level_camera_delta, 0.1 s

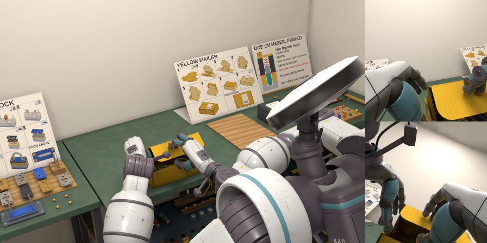R -70 837 1397, -59 44 68, -20 -89 40, 40, tips 21 27 153, 30 88 155, 6 87 154. L -184 851 1416, 16 74 65, 50 51 -70, 74, tips 21 -11 152, 30 -106 154, 6 -106 155. Base. Camera 1849, -2 45 89, 100 5 0

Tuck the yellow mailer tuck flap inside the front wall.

R497506505499500499499t500500500i501500500m500499501 L495512504501500502507t486507498i500501500m500500500 B500500500
